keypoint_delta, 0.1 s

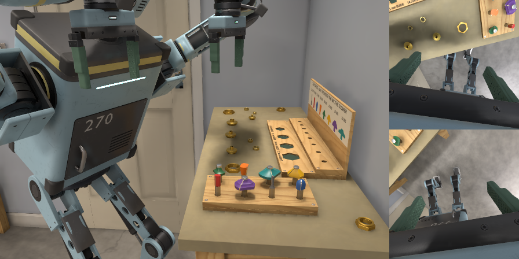R -165 95 589, 0 100 0, -58 0 -81, 110. L 83 110 809, 0 100 0, -58 0 -81, 110. Base. Camera 396, -1 33 94, 100 4 0

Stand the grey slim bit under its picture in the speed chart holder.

R501500499 L501500499499501501499500501 B526467525
